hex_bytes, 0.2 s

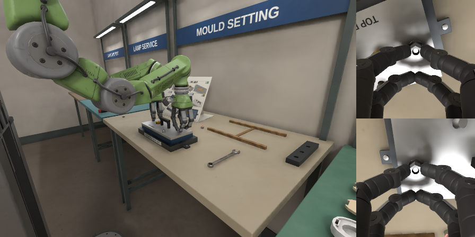R 10 251 697, 0 100 0, -58 0 81, 9, tips 18 -12 146, 18 13 146, -18 6 144, -18 -7 144. L -124 250 870, 0 100 0, -30 0 95, 8, tips 19 12 146, 18 -12 146, -18 -6 144, -18 5 144. Base. Camera 325, -1 29 96, 100 3 0

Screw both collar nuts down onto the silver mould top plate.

81A79580A7FC7FCD77FFF8008008008008008008008008008007F28018027FA7FD7FD80F879F3380085F81C80075B84080079982780085E81B800800800
